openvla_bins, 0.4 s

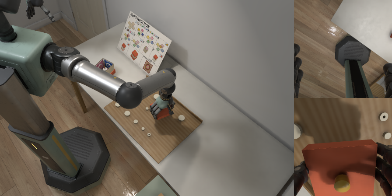R 89 74 1324, -6 55 83, -90 33 -28, 96, tips 0 -60 145, 23 54 147, 0 54 146, -23 54 147. L -631 -486 1381, -1 58 82, 95 26 -17, 126, tips 0 76 145, 23 -74 147, 0 -74 147, -23 -74 147. Base. Camera 1252, 1 -58 -82

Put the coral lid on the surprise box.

64 74 166 125 114 103 163 128 129 128 128 128 128 128 127 128 128 127 128 128 128 128 128 128 128 255 128 128 128 128 128 128 128 128 128 128 128 128 128 128 128
